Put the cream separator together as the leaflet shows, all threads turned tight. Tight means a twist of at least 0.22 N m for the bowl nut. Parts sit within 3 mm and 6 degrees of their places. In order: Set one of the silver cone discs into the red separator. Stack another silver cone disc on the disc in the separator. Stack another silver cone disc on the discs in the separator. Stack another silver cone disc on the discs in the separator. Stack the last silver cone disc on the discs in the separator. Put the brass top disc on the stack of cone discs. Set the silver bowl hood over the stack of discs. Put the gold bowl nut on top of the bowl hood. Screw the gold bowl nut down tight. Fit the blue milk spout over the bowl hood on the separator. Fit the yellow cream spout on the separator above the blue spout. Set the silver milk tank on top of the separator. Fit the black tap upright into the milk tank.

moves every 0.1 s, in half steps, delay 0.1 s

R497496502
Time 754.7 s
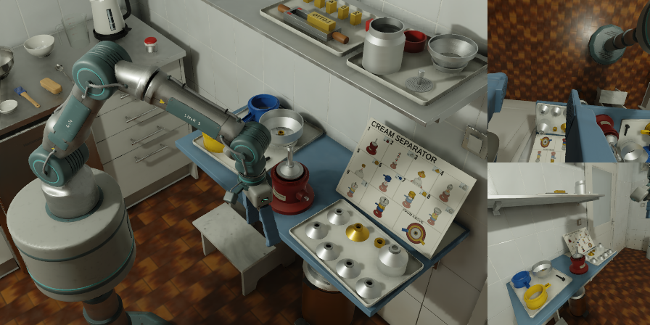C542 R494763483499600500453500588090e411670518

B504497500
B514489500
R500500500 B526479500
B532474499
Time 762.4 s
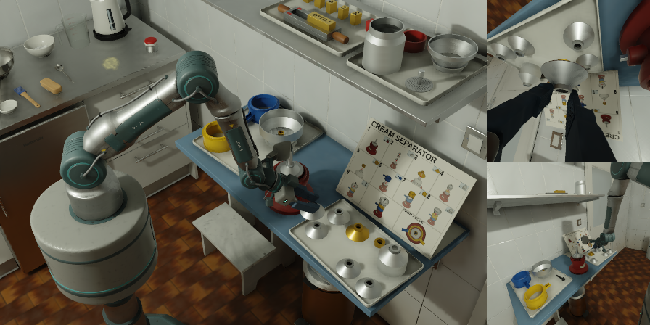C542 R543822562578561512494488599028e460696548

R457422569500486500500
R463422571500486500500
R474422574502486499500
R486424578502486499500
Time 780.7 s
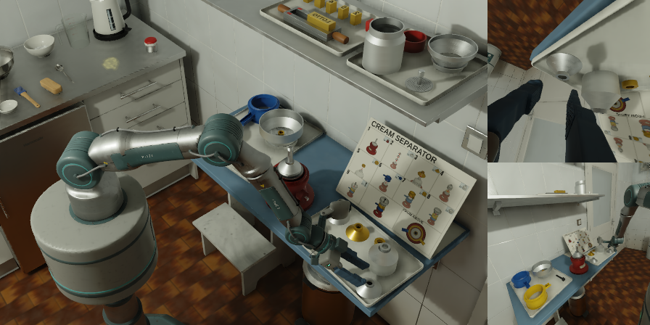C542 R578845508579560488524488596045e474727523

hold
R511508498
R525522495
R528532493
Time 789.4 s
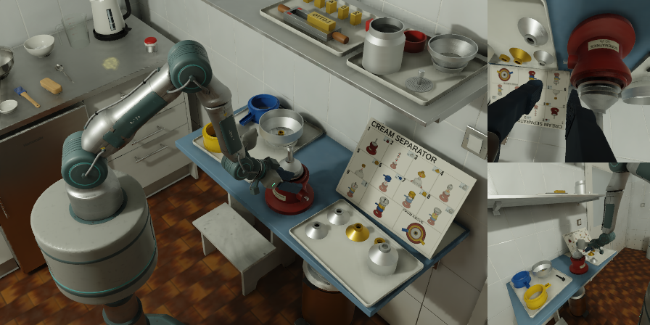C542 R527823583566563541455489589045e455691553

R543546424501488502500
R544548428501488502500
R538556445500484500500
R526562466502482499500
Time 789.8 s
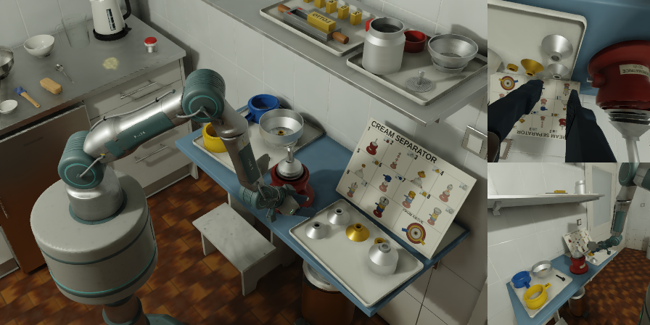C542 R537834566561563548446488584045e464703537

R515552486502486499500
R504532500502490499500
R498512504
R497502502
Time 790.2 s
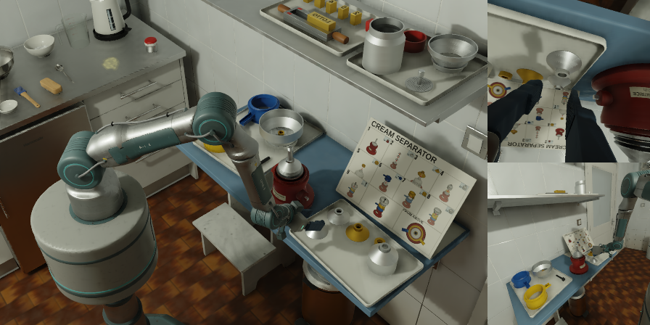C542 R541845563556562555438487577045e470715530

hold
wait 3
R497496502
hold
hold
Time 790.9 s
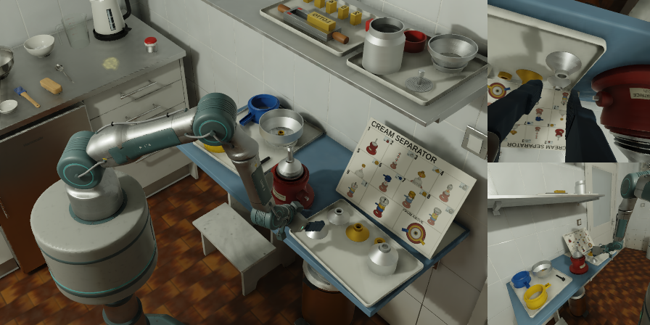C542 R541845563556562555438487578045e471716530

R498496501
hold
R499500503
R508512509
R515526514499498498500
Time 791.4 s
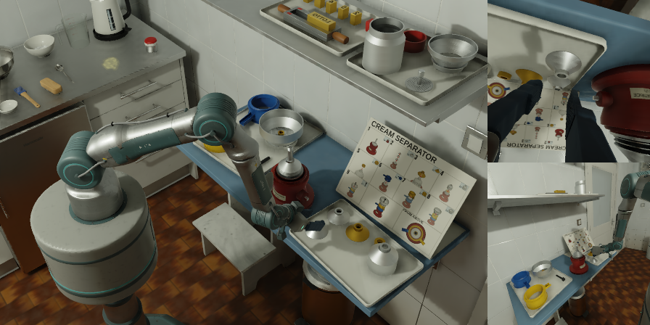C542 R541845564556562555438487578045e471716530

R519534517
R518534515
R513526511
R508516505
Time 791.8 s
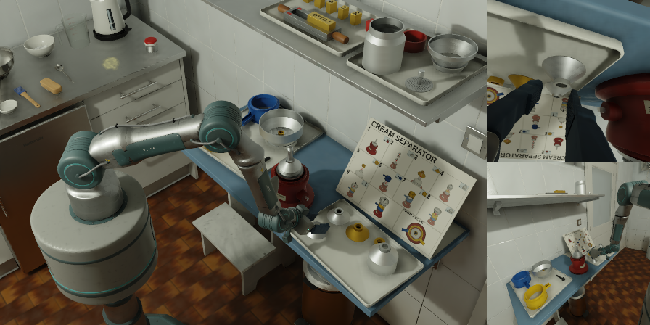C542 R546853567556562555437488577045e474724532

R501506502
hold
hold
R498498501500500500476
hold
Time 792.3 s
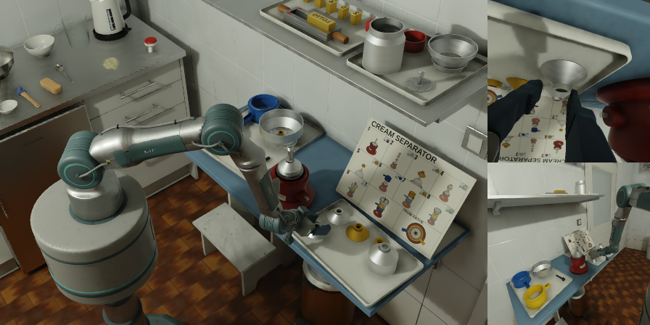C542 R547855567556562555437488577045e474727533

hold
R496496500
hold
hold
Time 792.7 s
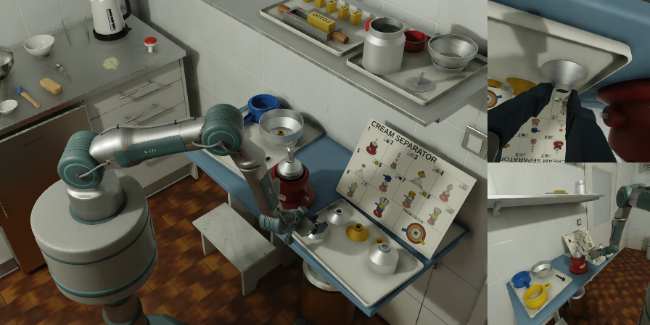C542 R547855567556562555437488577029e474727533

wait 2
R498476501500504500500
R497452502498508501500
R493424509498512501500
R491406517498516501500
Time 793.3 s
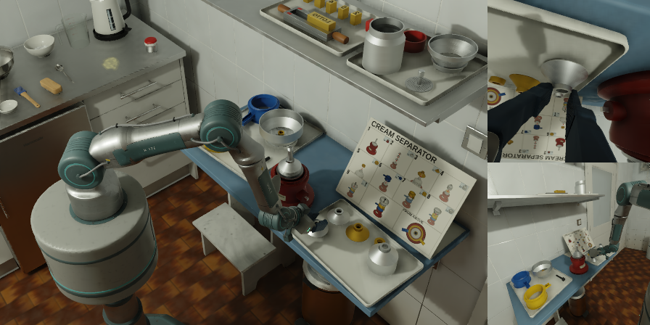C542 R547850567557562553440488579029e473722534

R487398529498516501500
R482400536498514501500
R479402540498512501500
R479402540500512500500
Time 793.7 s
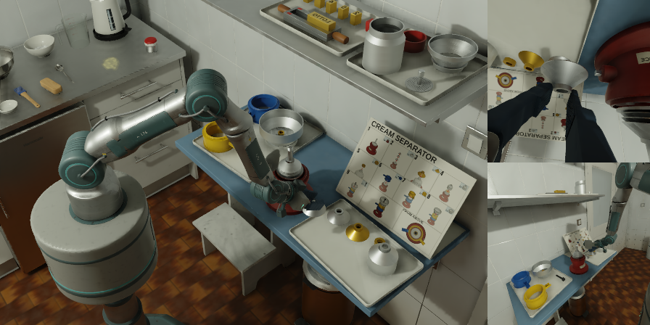C542 R544829573563564545450488586029e464702541

R479402540499512498500
R479404543499512498500
R476406546500512500500
R474410550502510499500
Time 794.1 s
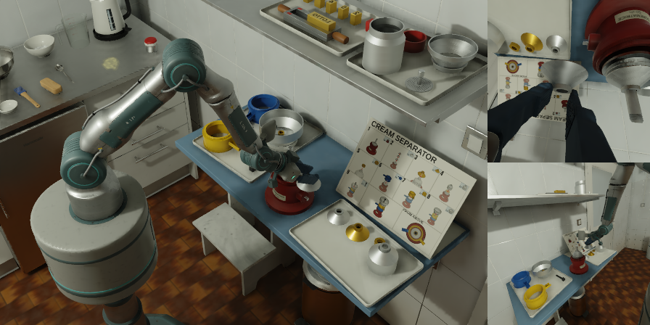C542 R540809582567564538458489590029e450685549

R468428563501508497500
R461452576501506497500
R460478582502504496500
R462496578502504496500
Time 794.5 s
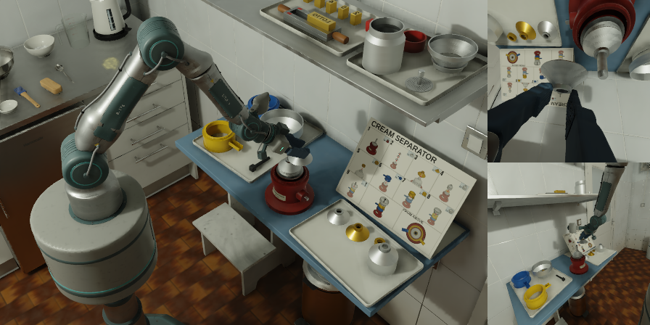C542 R533794595570563534465489593029e437675556

R471504557
R479504535
R489500513
hold
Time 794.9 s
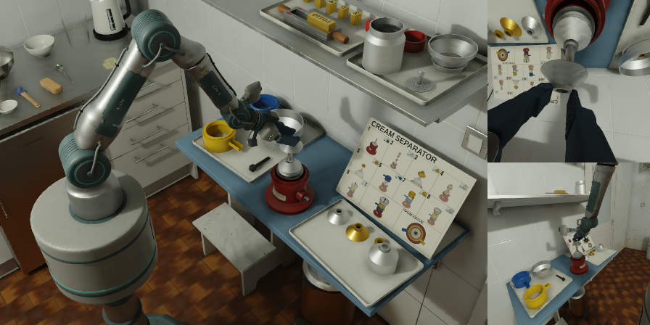C542 R527794609571562533466488593029e434675564

R499496498
hold
hold
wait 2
R498498497
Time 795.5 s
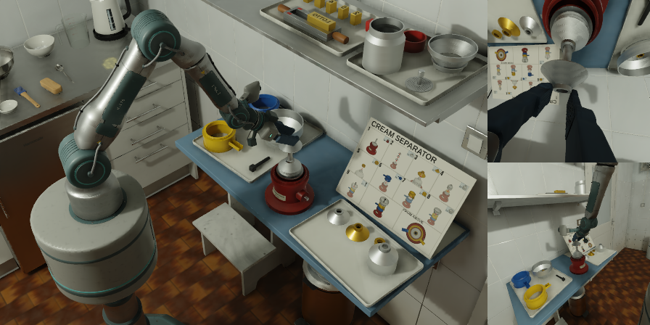C542 R527794609571561534466488593029e434675564

hold
hold
hold
R497510499
R496526500502500499500
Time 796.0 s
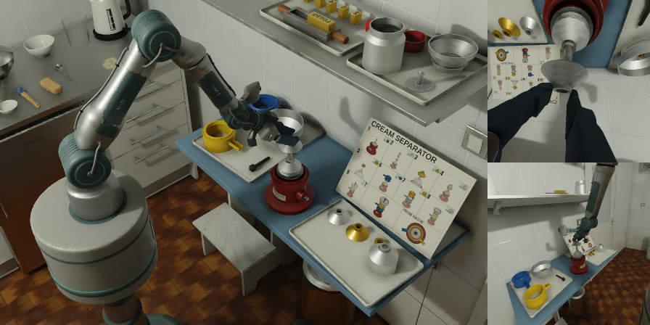C542 R527794609571561534466488593029e434675564

R497532499
R497532499
R496536498
R496542498
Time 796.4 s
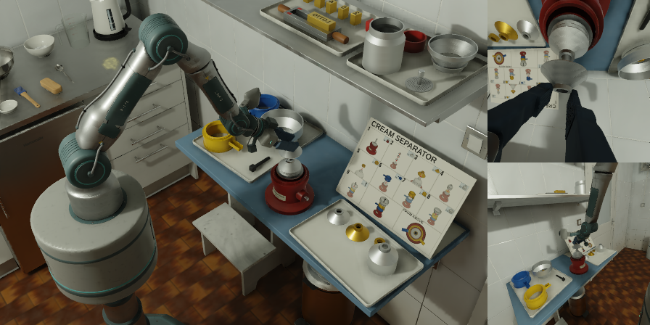C542 R527801609571561534466488593029e439679566

R497546499
R497546499
R497534499
R496520498
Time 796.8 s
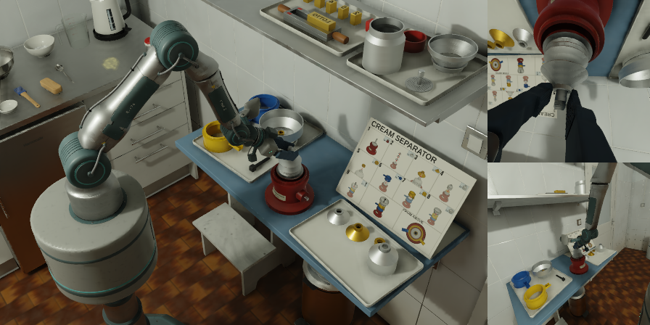C542 R527812609572561534466487593029e445686569

hold
hold
R497498499
hold
R497498499500500500516
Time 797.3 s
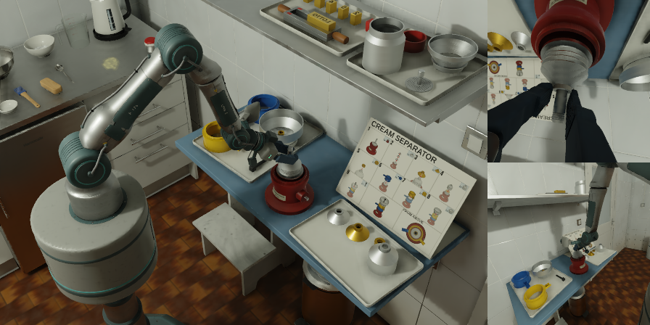C542 R527814609572561534466487593029e446688570

hold
hold
hold
R496496498
